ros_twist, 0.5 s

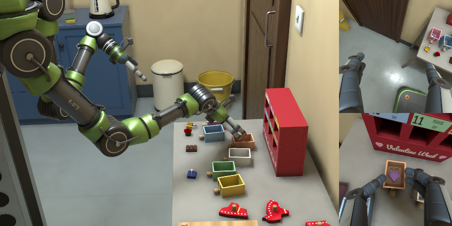R 712 43 71, 65 -12 -75, 3 -98 19, 40, tips 0 -29 145, 12 28 146, -12 28 147. L 387 395 201, 63 13 -77, 20 -98 0, 126, tips 0 75 145, 12 -74 147, -12 -74 147. Base. Camera 309 -1229 920, 10 86 -50, 99 -15 -6

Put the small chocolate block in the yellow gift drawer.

right_twist: {linear: {x: -0.204, y: 0.032, z: 0.002}, angular: {x: 0.00, y: 0.00, z: -0.07}}
right_gripper: {position: 0.040}
right_thumb: {thumb_x: 0.000, thumb_y: 0.000, thumb_z: 0.000}
right_index: {index_x: 0.000, index_y: 0.000, index_z: 0.000}
right_middle: {middle_x: 0.000, middle_y: 0.000, middle_z: 0.000}
left_twist: {linear: {x: 0.000, y: 0.000, z: 0.000}, angular: {x: 0.00, y: 0.00, z: 0.00}}
left_gripper: {position: 0.126}
left_thumb: {thumb_x: 0.000, thumb_y: 0.000, thumb_z: 0.000}
left_index: {index_x: 0.000, index_y: 0.000, index_z: 0.000}
left_middle: {middle_x: 0.000, middle_y: 0.000, middle_z: 0.000}
cmd_vel: {linear: {x: 0.000, y: 0.000}, angular: {z: 0.000}}
